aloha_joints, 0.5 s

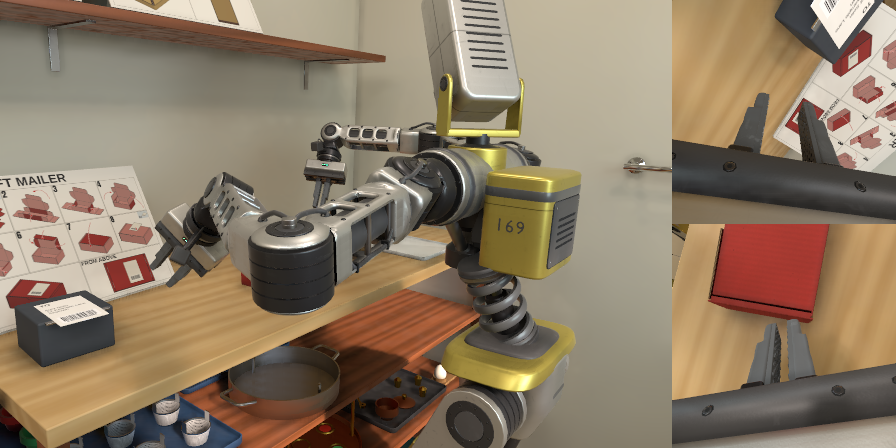R joints 99 29 -100 51 131 -91 -97, 553 -163 1023, -19 48 -86, 89 46 6, 9. L joints 120 106 -119 134 -126 60 -31, 404 405 994, 71 9 -70, 64 33 69, 30. Torso joints 401. Base. Camera -361 889 1274, 62 -76 -21, -77 -63 3
[2.089, 1.843, -2.072, 2.345, -2.196, 1.053, -0.544, 0.27, 1.733, 0.505, -1.752, 0.888, 2.288, -1.585, -1.688, 0.08, 0.401, 0.000, 0.000, 0.000]

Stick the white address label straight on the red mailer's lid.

[1.996, 2.019, -1.991, 2.071, -1.983, 0.772, -1.375, 0.27, 1.734, 0.503, -1.753, 0.883, 2.287, -1.585, -1.689, 0.09, 0.401, 0.000, 0.000, 0.000]
